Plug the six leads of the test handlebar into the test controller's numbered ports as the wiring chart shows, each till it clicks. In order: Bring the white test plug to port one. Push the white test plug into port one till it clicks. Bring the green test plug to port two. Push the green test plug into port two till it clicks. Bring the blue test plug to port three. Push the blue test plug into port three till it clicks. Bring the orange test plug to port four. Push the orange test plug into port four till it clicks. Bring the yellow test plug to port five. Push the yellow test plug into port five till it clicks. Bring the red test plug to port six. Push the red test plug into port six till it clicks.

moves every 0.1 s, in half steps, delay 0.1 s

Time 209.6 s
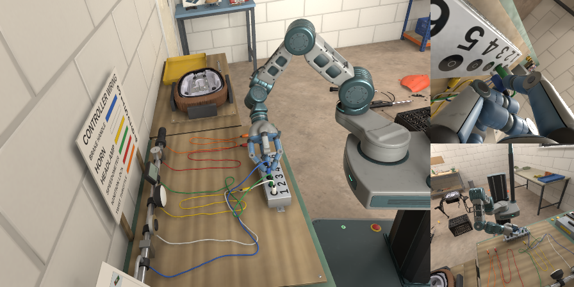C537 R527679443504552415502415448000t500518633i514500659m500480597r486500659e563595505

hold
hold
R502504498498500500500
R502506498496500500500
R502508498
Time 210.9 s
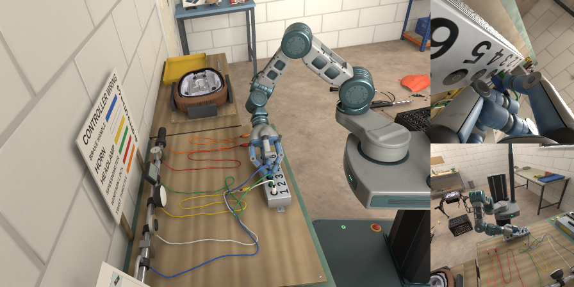C537 R527682443504551414503414449000t500518633i514500659m500480597r486500659e561598506

R500506496500500500500
R500506496
hold
hold
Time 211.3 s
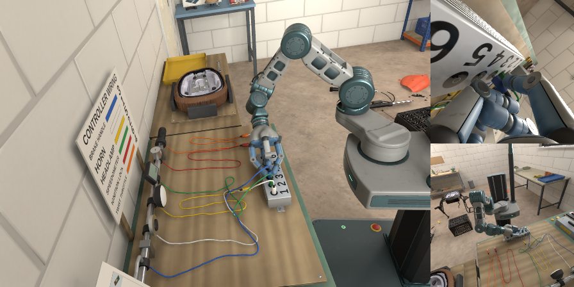C537 R528682442504550414503414450000t500518633i514500659m500480597r486500659e561598505

Ri506500500r494500500
hold
R498504496i506500500r494500500
Ri505500500r495500500
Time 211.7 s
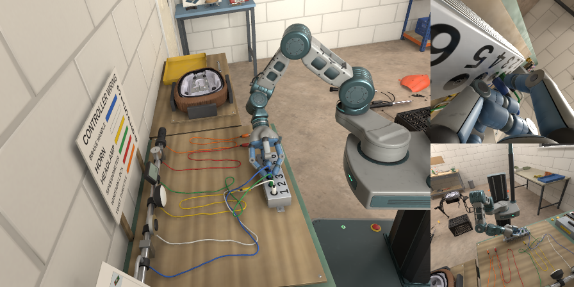C537 R527683442504551414503414450000t500518633i519500659m500480597r481500659e561599505

R500500500i502500499r499500499
Ri500500499
Rr501500499
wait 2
R500494500
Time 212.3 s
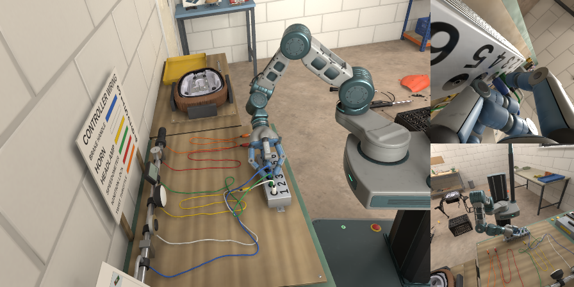C537 R527683442504551414503414449000t500518633i521500658m500480597r480500658e561598505

R500490500
R500484498502500500500
R500480498504500500500
R500482498
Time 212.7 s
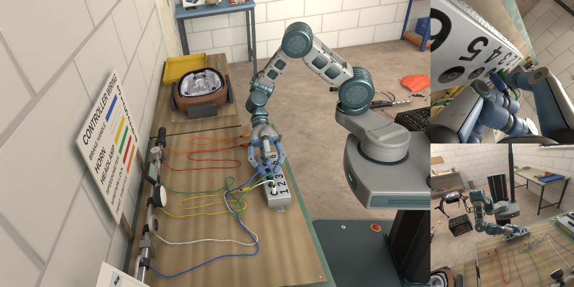C537 R527680442504551414503414449000t500518633i521500658m500480597r480500658e562597505

R500486498502500500500
hold
hold
hold
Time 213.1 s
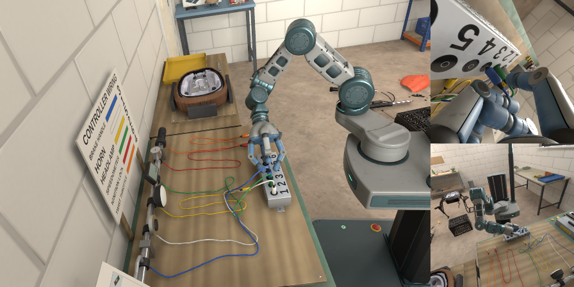C537 R527678441504553415503415447000t500518633i521500658m500480597r480500658e564594503

hold
Ri494500500r506500500
hold
Ri494500500r506500500
Ri492500498r508500498
Ri492500498r507500498
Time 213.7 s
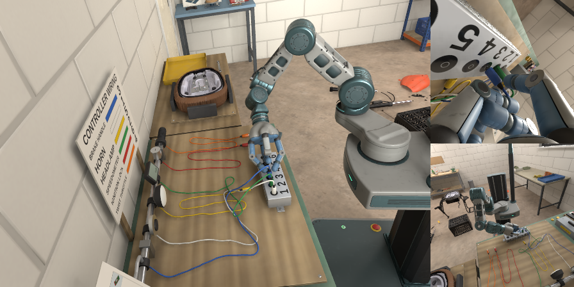C537 R527678441504553415503415447000t500518633i515500658m500480597r486500658e564594504

hold
Ri493500498r506500498
Ri491500496r509500497
Ri489500495
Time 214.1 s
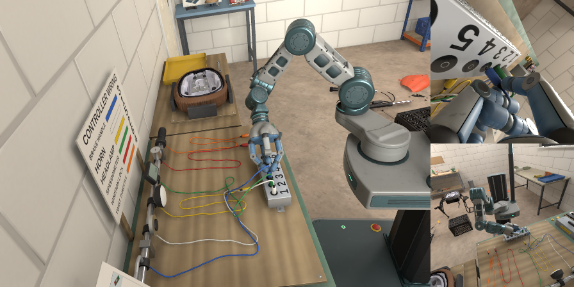C537 R527678441504553415503415447000t500518633i511500658m500480597r489500658e564594504

Ri488500494r511500496
Ri486500493r513500494
Ri486500492r514500492
hold
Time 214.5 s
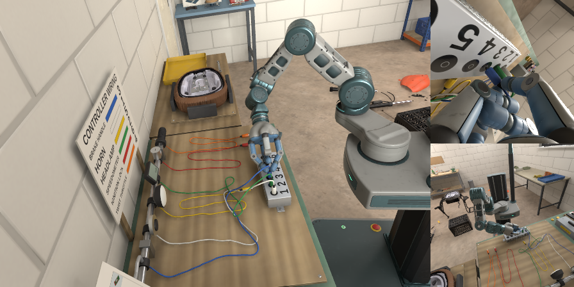C537 R527678441504553415503415447000t500518633i511500658m500480597r490500658e564594504

R500502500
R500504500
R500508500
R500512502
R500516502
R500520504
